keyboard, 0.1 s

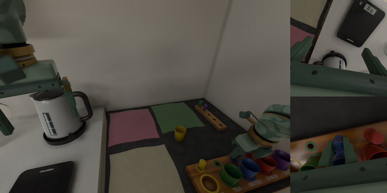R 350 424 295, -5 98 21, 97 0 24, 21. L -226 180 211, 0 100 0, -88 0 -47, 110. Base. Head -28 30. Camera 1363, 0 50 87, 100 0 0

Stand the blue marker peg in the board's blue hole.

R> f1 x5
